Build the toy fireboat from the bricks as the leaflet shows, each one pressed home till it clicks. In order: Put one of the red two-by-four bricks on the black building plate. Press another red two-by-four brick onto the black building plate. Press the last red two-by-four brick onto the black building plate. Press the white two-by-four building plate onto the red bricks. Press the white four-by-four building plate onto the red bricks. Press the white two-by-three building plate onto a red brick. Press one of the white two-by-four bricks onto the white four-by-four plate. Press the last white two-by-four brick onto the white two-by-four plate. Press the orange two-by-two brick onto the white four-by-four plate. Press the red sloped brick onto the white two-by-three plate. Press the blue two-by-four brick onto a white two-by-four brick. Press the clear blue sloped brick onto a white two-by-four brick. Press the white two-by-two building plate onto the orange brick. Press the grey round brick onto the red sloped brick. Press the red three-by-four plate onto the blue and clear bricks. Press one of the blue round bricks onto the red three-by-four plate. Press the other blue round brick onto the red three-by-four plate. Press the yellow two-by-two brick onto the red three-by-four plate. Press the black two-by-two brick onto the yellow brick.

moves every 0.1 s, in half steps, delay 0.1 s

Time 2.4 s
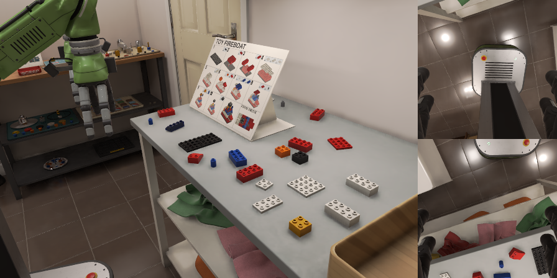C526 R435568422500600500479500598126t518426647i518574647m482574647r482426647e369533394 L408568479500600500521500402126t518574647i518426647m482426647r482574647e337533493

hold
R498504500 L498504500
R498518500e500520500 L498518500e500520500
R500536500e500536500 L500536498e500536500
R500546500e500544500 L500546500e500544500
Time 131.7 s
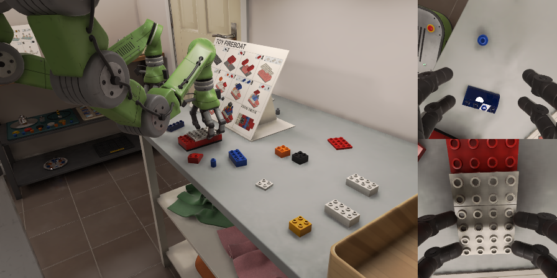C526 R493611489501600502453499588057t518461639i518534633m482534633r482464632e460566421 L451600526500600500547500588078t519547646i518453647m482453646r482547647e396556477

hold
R496532490497500509500
R498532490499500516500
R499532492497500519500
R499532492498500514500
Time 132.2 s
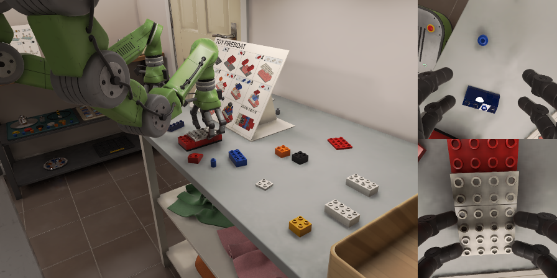C526 R494611489497600503453496588057t518462638i518535634m482535633r482464631e461566421 L451599526500600500547500588078t519547646i518453647m482453646r482547647e396556477

R497532492498498511500
hold
R495532495493500497500
R493530495492500489500
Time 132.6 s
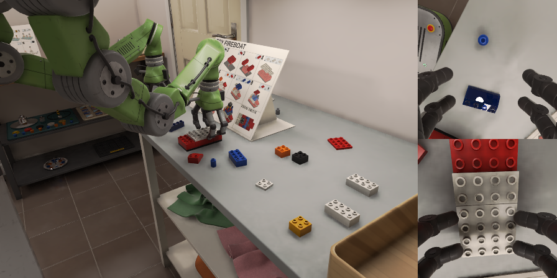C526 R494611488492600504453493588056t518463638i518535635m482536633r482465630e462566421 L451599526500600500547500588078t519547646i518453647m482453646r482547647e396556477

R495530493493500493500
hold
hold
hold
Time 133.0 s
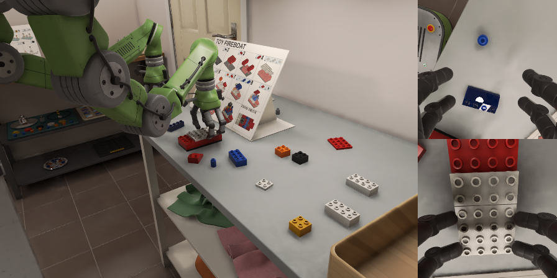C526 R494611489499600503453497588056t518462638i518534633m482535633r482464632e460566421 L451600526500600500547500588078t519547646i518453647m482453646r482547647e396556477

Lt500501500i500499500m500498500r500502500
Lt500508502i500492501m500492502r500508501
Lt500517502i500483501m500482502r500518501
Lt500521501i500477500m500477500r500523500
Lt500517499i500481499m500482499r500519499
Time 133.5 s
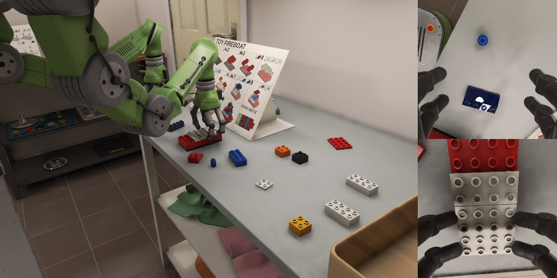C526 R494611489499600503453497588056t518462639i518534633m482535633r482464632e460566421 L451599526500600500547500588102t519559649i518441648m482440648r482559648e396556477

Lm500490498
Lt499506498r500504499
hold
Lt500501500
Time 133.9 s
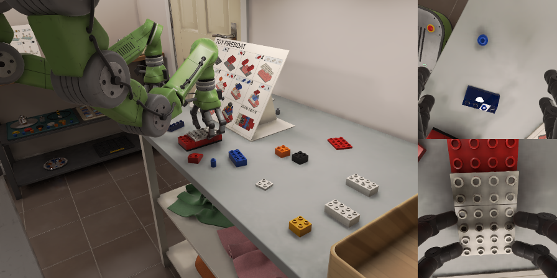C526 R494611489499600503453497588056t518462639i518534633m482535633r482464632e460566421 L451599526500600500547500588126t518573647i518426647m482427647r482574647e396556477

R497528492t500503499i500497500m500497500r500504501 L499500494500496500500t500490500i500505500m500506500r500495500
R497524494t500500499i500499500m500499500r500501500 L497500484500488498500t500487500i500511500m500511500r500489500
R497518494t500499501i500501502m500501502r500499502 L494498473500478498500t500489500i500511500m500512500r500488500
R497512496t500499502i500502504m500502504r500498504 L490496463498472498500t500492500i500510500m500511500r500489500
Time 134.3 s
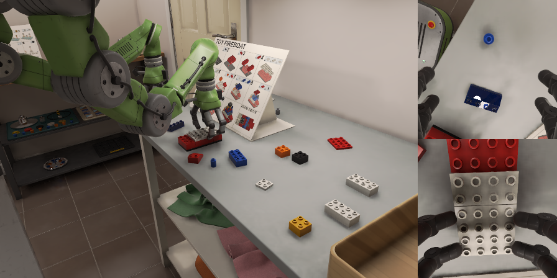C526 R494612489498600502453498588057t518461638i518534632m482534632r482464631e460566421 L451599524501600500541500591113t518564647i518434647m482435647r482566647e395557476

R497506496t500498504i500503505m500503505r500498505 L487498457498468498500t500494500i500510500m500511500r500489500
R500498498t500497504i500503505m500503505r500498505 L487498454499468496500t500495500i500510500m500511500r500489500
R500492498t500495507i500506510m500506510r500495511 L486498452499468496500t500495500i500510500m500511500r500489500
R498492498t500498503m500505509r500496510 L484498452498468498500t500494499i500510499m500511497r500489498e473506472
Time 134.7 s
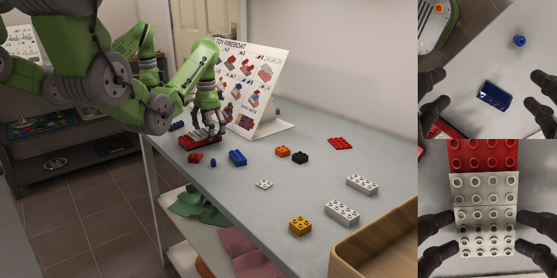C526 R494612489498600500453499588065t518457643i518539638m482539638r482459637e461566421 L448599515504600500518500598093t518556647i518446647m482448647r482552647e390560470

R498494498t500500501i500503505m500503505r500498506 L485500454498468498500t500493500i500511497m500512493r500489494e474504474
Rt500502499m500499501r500502501 L487500456499468496500t500492500i500511492m500512488r500488489e474508474
R500496498 L489502455499466496500t500492498i500513486m500512487r500487486
R502492498i500499500 L487502456500466498500t500491494i500512486m500510490r500489489
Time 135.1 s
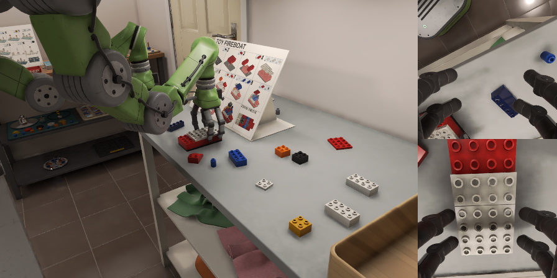C526 R493611489497600500453499588070t518457645i518543645m482543645r482456645e461565422 L445599505506600501493500600070t518547647i518461642m482464638r482537639e383562463

R502482498 L487502454500468498500t500491491i500509491m500503495r500497494
R500466498 L487502454499468496500t500491488i500503496m500503498r500498498
R507460483500500498500e503494506 L487502457499470496500t500489490i500502500r500499500e471504480
R521472452502502498500 L487502459500472498500t500492498i500504499m500504499r500495499e471500482
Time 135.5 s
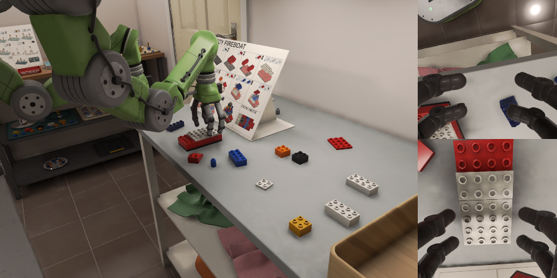C526 R494605488498600500453499588070t518457645i518543645m482543645r482457645e461564422 L442599495508600503468500595047t518535635i518471630m482471630r482530631e376565458

R535482426502502498500 L490502463500476498500t500496503i500512496m500512496r500487496
R545484412501504496500 L494502473500482498500t500504502i500501500m500500501r500499500
R548486407499504496500 L495502483500488500500t500501496i500501500m500501500r500499500
R548486407499504496500 Lt500498495i500494502m500494502r500506502
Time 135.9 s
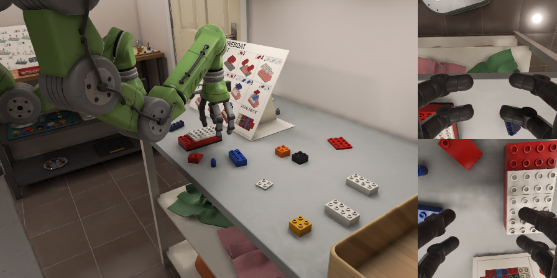C526 R502601472501600502455498589070t518457645i518543645m482543645r482457645e461565413 L441599489509599504453500588038t518531636i518477629m482477629r482523629e371566455

R546486408499504494500 Lr500504501
R546488408499504494500
R546490406499504496500
R548490405499504496500
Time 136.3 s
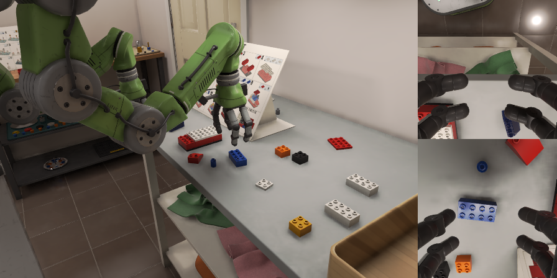C526 R512598452504600503458499591070t518457645i518543645m482543645r482457645e459566402 L440600488509600504452500587039t518528631i518473630m482472630r482527630e370566455

R546492408499504494500
R543494414499504494500
R535496428
R526498447500502498500
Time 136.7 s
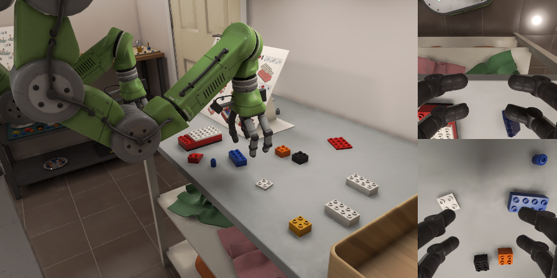C526 R522596433507600504460499592070t518457645i518543645m482543645r482457645e457566395 L441600488509600504452500588039t518528631i518472630m482472630r482528630e370566455

R515498467
R506498485
hold
hold
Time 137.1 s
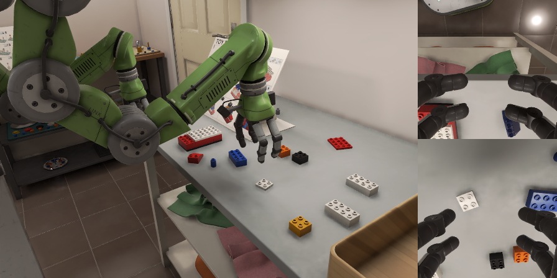C526 R525596427507600504461499592070t518457645i518543645m482543645r482457645e458565393 L441600488509600504452500588039t518528631i518472630m482472630r482528630e370566455

hold
B501502499
B502508498
B504517495
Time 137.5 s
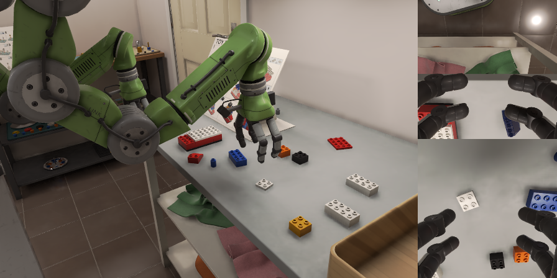C526 R525596427508600504461499592070t518457645i518543645m482543645r482457645e458565393 L441599489509600505452500588039t518528631i518472630m482472630r482528630e370566455

B506527493
B508536491
B510543488
B513549486
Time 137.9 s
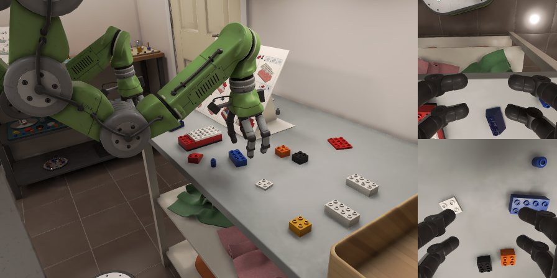C526 R518596435508600504463499593070t518457645i518543645m482543645r482457645e451565402 L436600499509600504454500589039t518528631i518472630m482472630r482528630e365566465

B514555485
B515559484
B516562482
B516564482
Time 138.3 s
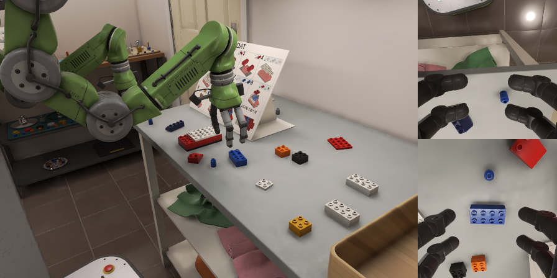C526 R507596452508600503468499595070t518457645i518543645m482543645r482457645e439565420 L428600519509600504458500591039t518528631i518472630m482472630r482528630e356566488

B516565482
B516565482
B515563483
B515559484
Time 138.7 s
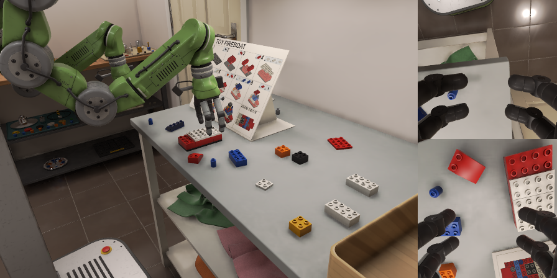C526 R495596471508600503473500596070t518457645i518543645m482543645r482457645e425565443 L419600543509600503463500593039t518528631i518472630m482472630r482528630e346566515

B514554485
B512549486
B510542488
B508534490
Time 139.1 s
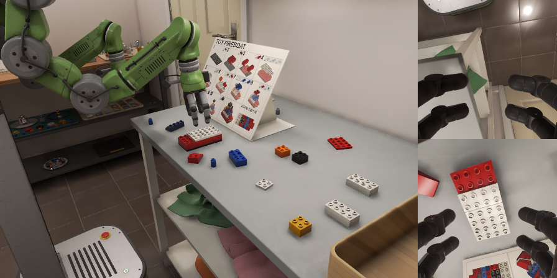C526 R486596488508600502477500597070t518457645i518543645m482543645r482457645e415565464 L413600563510600502468501595039t518528631i518472630m482472630r482528630e339566539

B506526493
B504518495
B502509497
B501505497
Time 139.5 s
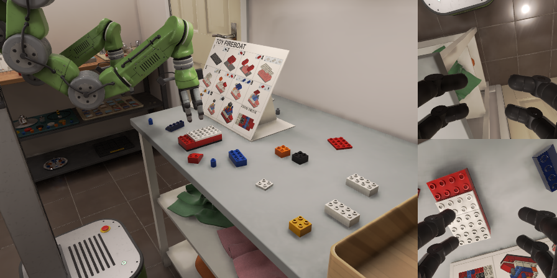C526 R482596495508600502479500598070t518457645i518543645m482543645r482457645e409565474 L411600572510600502470501595039t518528631i518472630m482472630r482528630e336566551

B502509493
B504518486
B506527479
R494496511498500498500 B508535473
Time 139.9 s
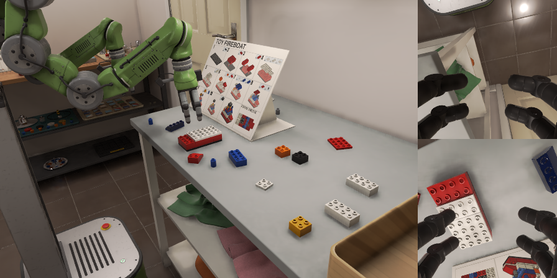C526 R480596494508600503482499598070t518457645i518543645m482543645r482457645e407565477 L412599573509600503473500596039t518528631i518472630m482472630r482528630e335566556

B510542467
B512549462
B513554457
B514558454
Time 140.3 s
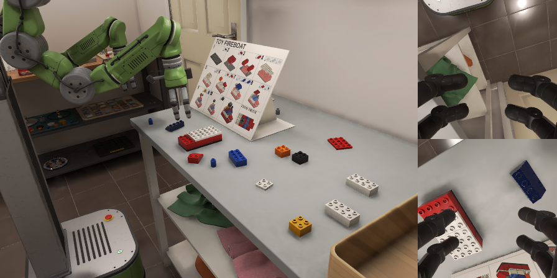C526 R472596501509600501493500600070t518457645i518543645m482543645r482457645e399566489 L412600587510600501483500599039t518528631i518472630m482472630r482528630e335566575

B516561451
B517563449
B516565448
B516565449
